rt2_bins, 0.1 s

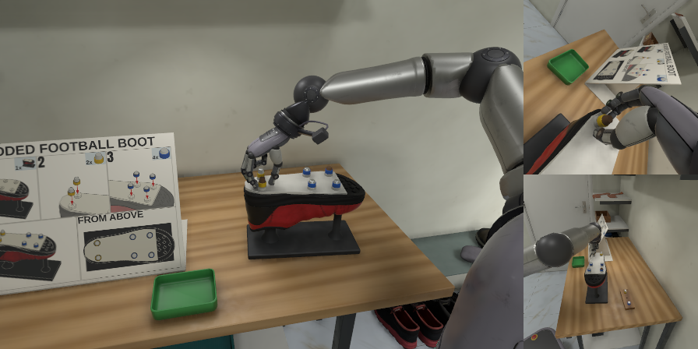R 525 -110 183, 0 -1 -100, 60 80 -1, 21, tips 12 23 104, 20 56 105, 6 57 105, -8 34 51. Base. Camera 101 304 510, 64 -61 -47, -70 -72 0

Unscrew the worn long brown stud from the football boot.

0 128 128 128 128 129 92 185 128 128 128 128 128 128 128 128 128 128 128 128 128 128 128
